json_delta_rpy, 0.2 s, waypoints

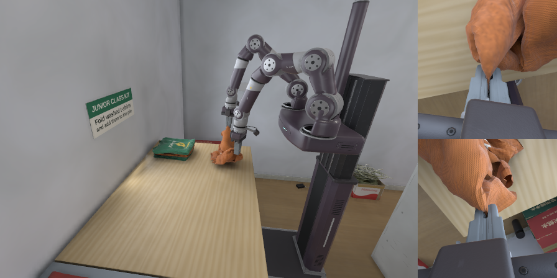R 413 -248 206, 3 0 -100, 95 -31 3, 3. L 355 -30 139, 2 -2 -100, -42 -91 0, 7. Base. Camera 400 965 647, 10 -91 -40, -99 -12 2

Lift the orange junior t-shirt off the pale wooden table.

{"right": {"position": {"x": -2.7, "y": 8.0, "z": 20.1}, "rotation": {"roll": 0.1, "pitch": -0.5, "yaw": -2.0}, "grip": 0.01}, "left": {"position": {"x": 2.9, "y": 21.0, "z": 24.4}, "rotation": {"roll": -0.3, "pitch": -1.0, "yaw": -3.7}, "grip": 0.05}, "base": {"forward": -0.1, "left": 0.0, "turn_left": 0.0}}
